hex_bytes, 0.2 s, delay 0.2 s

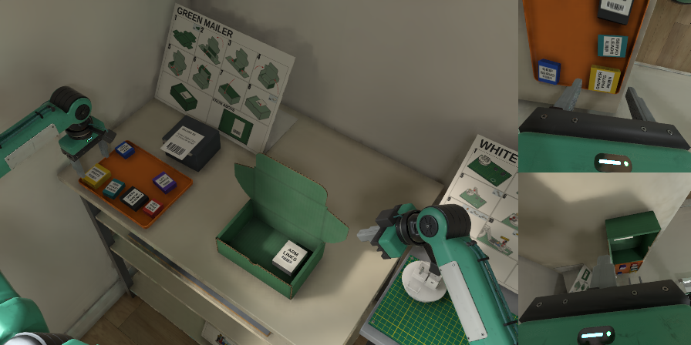R 224 925 560, -51 78 36, -59 0 -81, 0. L -443 1018 840, -2 100 -1, -57 -2 -82, 74. Base. Camera 1896, 0 78 62, 100 0 0

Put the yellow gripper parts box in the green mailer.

800800800800800800FFF7F28029547FD7FC80B52D800800800
